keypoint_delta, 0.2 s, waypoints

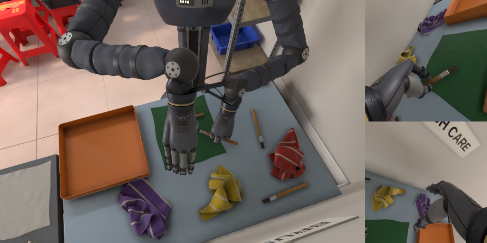R -2 524 187, 0 100 0, -3 0 -100, 96, tips 15 -12 123, 21 106 124, 4 106 125, -13 107 122, -28 104 102. L 109 799 337, 0 100 0, 36 0 93, 8, tips 15 -33 124, 24 -57 125, 6 -57 125, -10 -43 56, -22 -42 51. Base. Camera 847, -3 89 45, 100 3 0

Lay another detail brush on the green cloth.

R500499500 L450500530491500493509500507t501489497i499506498m499505497r500501500l501500500
